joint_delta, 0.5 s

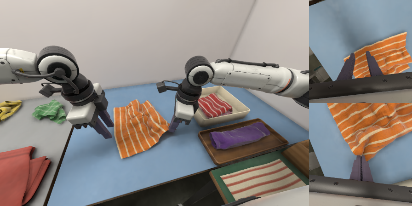R joints 88 52 -83 122 91 -86 5, 396 -163 51, 6 14 -99, 90 -43 0, 2. L joints 115 31 -109 108 -72 72 152, 428 79 86, 5 -11 -99, 98 -17 7, 36. Torso joints 221. Base. Head -15 42. Camera 151 -22 437, 72 -19 -67, -26 -97 0

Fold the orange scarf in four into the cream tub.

R500500500500500500501498 L508416457574486435696500 B500500500 E500500
